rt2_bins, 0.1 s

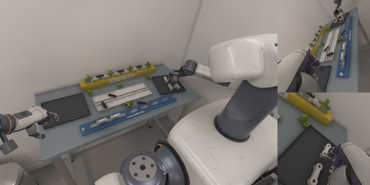R 582 -347 50, 0 0 -100, 98 -20 0, 45, tips 15 6 124, 15 87 125, 7 44 74, -10 40 66, -22 39 59. L 419 410 201, 13 -22 -97, -49 84 -26, 34, tips 15 -13 124, 15 -80 125, 7 -43 74, -10 -40 66, -22 -39 60. Base. Camera -21 321 712, 62 -41 -67, -49 -87 8

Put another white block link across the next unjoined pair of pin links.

0 128 128 123 128 128 128 136 128 128 128 128 128 128 128 128 128 128 128 128 128 128 128 128 128 128 128 128 128 163 128 128 128 128 128 128 128 128 128 128 128 128 128 128 128 128 128 128
